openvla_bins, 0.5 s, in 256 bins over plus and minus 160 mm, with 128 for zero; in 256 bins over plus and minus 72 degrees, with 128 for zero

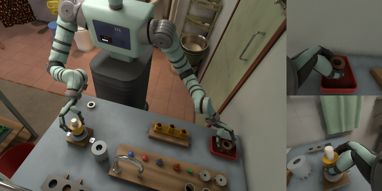R -274 125 656, 45 88 11, -77 45 -46, 41, tips 13 11 104, 18 64 105, 3 65 105. L 368 222 722, -1 100 -3, -99 -1 -10, 44, tips 13 -10 104, 18 -66 105, 3 -66 105. Base. Camera 689, 9 -66 -75

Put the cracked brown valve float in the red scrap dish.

128 129 129 128 128 128 151 127 116 129 129 136 129 128 135 129 128 128 128 128 128 128 183 128 133 128 128 122 128 128 123 128 128 128 128
